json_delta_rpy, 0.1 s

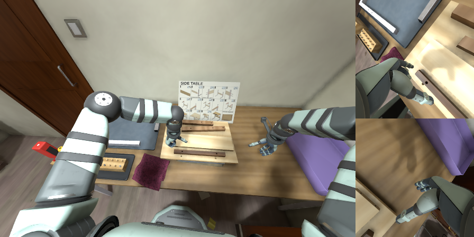R 492 -395 128, 0 53 -85, 2 -85 -53, 81, tips 13 -10 103, 17 89 104, 4 86 105, -10 89 103. L 485 25 127, 2 -53 -85, 1 -85 53, 60, tips 13 10 103, 13 -89 104, 5 -37 63, -8 -33 56. Base. Head 6 48. Camera 156 -16 718, 65 8 -75, 10 -100 -2

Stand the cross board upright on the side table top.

{"right": {"grip": 0.77, "index": {"index_x": -1.1, "index_y": 0.0, "index_z": 0.0}, "middle": {"middle_x": 0.5, "middle_y": -12.7, "middle_z": -15.7}, "ring": {"ring_x": 1.0, "ring_y": -20.0, "ring_z": -18.7}}, "left": {"grip": 0.76}}
